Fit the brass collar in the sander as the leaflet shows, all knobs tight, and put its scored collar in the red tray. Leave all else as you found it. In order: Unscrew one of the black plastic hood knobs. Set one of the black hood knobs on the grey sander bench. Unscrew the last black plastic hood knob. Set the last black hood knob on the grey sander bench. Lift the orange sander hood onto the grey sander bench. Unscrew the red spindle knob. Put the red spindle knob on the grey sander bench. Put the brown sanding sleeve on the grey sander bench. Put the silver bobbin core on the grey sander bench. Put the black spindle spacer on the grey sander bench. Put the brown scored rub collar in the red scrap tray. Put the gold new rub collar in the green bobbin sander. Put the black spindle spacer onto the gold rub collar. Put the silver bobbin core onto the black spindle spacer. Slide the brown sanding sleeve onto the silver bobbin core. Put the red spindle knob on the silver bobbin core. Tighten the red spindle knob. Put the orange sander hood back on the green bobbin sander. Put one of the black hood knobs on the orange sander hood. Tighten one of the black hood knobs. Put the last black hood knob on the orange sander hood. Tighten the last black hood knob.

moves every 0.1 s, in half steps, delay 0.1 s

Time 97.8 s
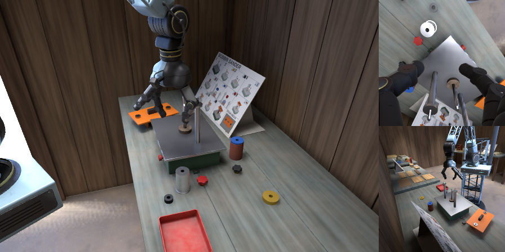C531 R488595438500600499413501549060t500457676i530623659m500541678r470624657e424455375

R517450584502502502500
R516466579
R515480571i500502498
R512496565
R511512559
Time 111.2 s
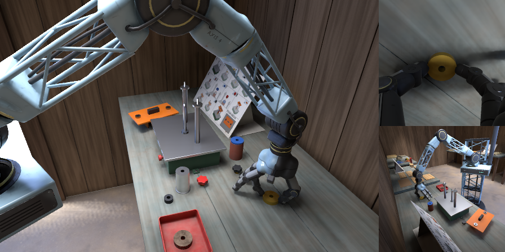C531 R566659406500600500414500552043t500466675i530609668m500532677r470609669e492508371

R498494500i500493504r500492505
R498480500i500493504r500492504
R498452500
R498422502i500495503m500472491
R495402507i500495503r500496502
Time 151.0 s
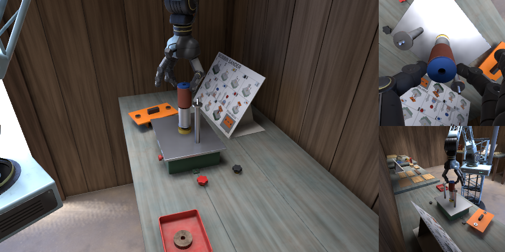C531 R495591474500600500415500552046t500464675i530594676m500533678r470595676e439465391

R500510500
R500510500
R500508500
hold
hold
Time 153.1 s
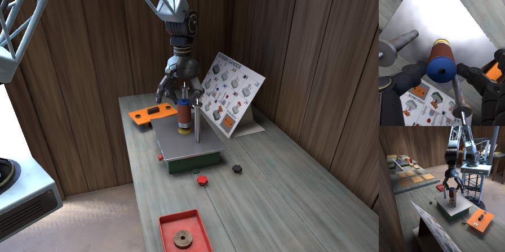C531 R495608474500600500414500551046t500464675i530594676m500533678r470595676e446470396

R500510500
R500510500
R500508500
R500506500
hold
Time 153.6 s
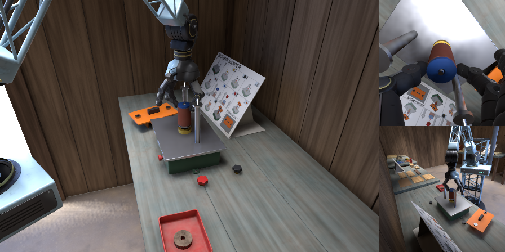C531 R495611474500600500414500551046t500464675i530594676m500533678r470595676e447471397

hold
R500500500
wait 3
Rt500509498m500487497
Rt500503499m500495499
R500502500t500499500m500501500
hold
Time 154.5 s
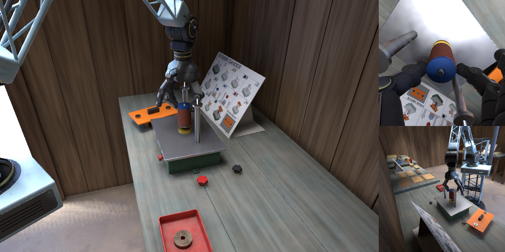C531 R495611474500600500414500551047t500463675i530594676m500534678r470595676e447471397

Rt500499500m500501500
Rt500499500
Rt500497500m500503500
Rt500493500i500510495m500507500r500510495
Rt500493500i500517491r500519489
Rt500496500i500517491m500504500r500520488
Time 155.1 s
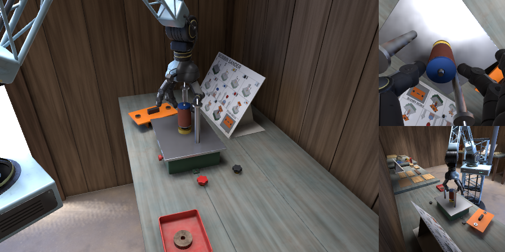C531 R495611474500600500414500551059t500458675i530602673m500540678r470602672e447471397

Ri500516490r500519487
Ri500514489r500513490
Ri500512491r500508494
Rr500505496
Ri500504497r500503498
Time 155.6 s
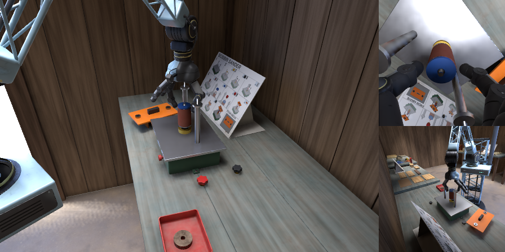C531 R495611474500600500414500551062t500456675i530623658m500541678r470623658e447471397

R500496500t500501500i500501499m500499500
R500486500t500504500m500495500
R500470500
R500446498t500500501m500500501
R500426498t500503500i500499501m500495499r500499501
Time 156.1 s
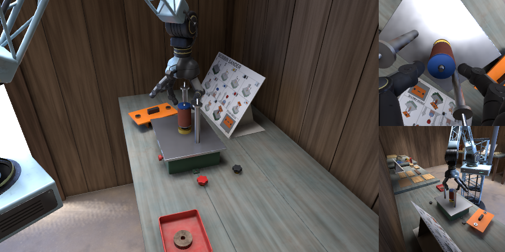C531 R495605474500600500414500552055t500459676i530624657m500537678r470624657e444469395

R503414491t500501500i500501500m500499500r500500499
R506414485m500496499r500499500
R508428474500498502500t500507499i500497503m500491498r500497502
R509450468500492502500t500501500i500499500m500499500r500501499
R513472462498488500500t500501500i500501499m500503501r500502499
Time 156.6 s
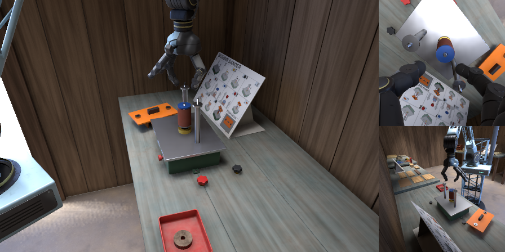C531 R496585469500600501413500549045t500463675i530622659m500531677r470622658e436462387

R516490457498484500500i500503497
R518512447500480500500i500503497
R523530436500474500500i500504496m500501500
R523550426500464500500
R525566422500458500500i500503497
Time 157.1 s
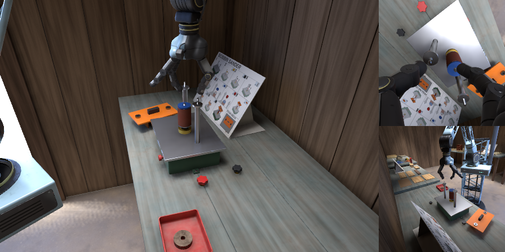C531 R501590453500600500404500527051t500462675i530621660m500536678r470625657e437461379

R525578422500454500500
R525584423500452500500
R524588428500454500500
R520590432500458498500i500503497
R517594441500464498500
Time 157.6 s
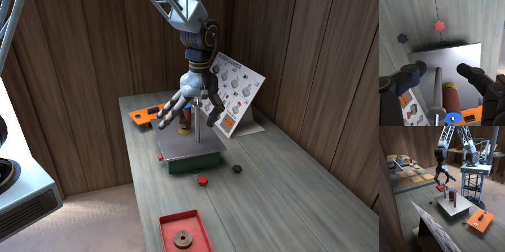C531 R508613433500600500401500484051t500462675i530620661m500536678r470625657e449466372

R515600449500472498500
R511602464500484500500i500503497
R507600477i500506494
R502594490
R499582496i500507494
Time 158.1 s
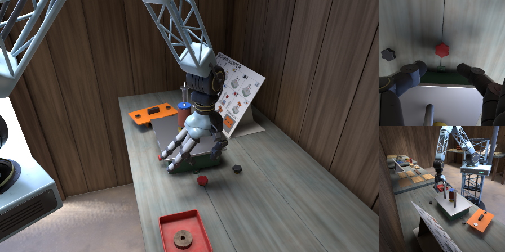C531 R511640424499600501404499471051t500462675i530618662m500536678r470625657e466479373

R498560500
R500536500i500503497
R500516500i500503497
hold
Ri500503497
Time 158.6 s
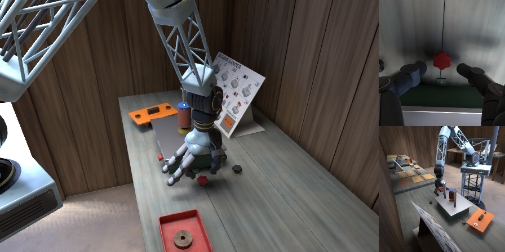C531 R511650424499600500404500471051t500462675i530621660m500536678r470625657e471484377

Ri500505496
R500502500
R500508500
R500516500i500501499
R500526500
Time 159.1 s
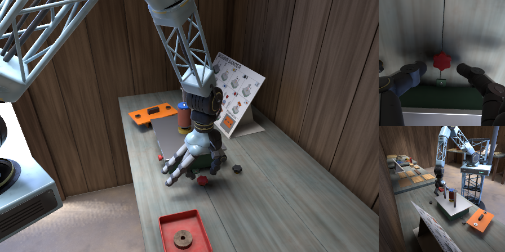C531 R511651424500600501404500471051t500462675i530625657m500536678r470625657e472485377

R498532500
R500528500
R500516500
hold
R498502500
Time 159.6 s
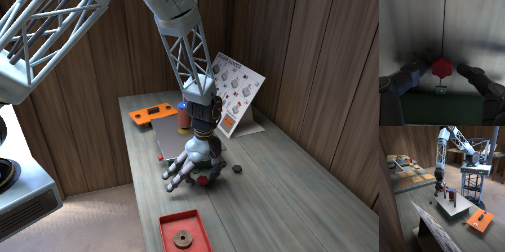C531 R511657424500600501404500471051t500462675i530625657m500536678r470625657e475488380

hold
Rt500503500m500497500
Rt500506500m500493500
Rt500510500m500490500
Rt500511500m500489500
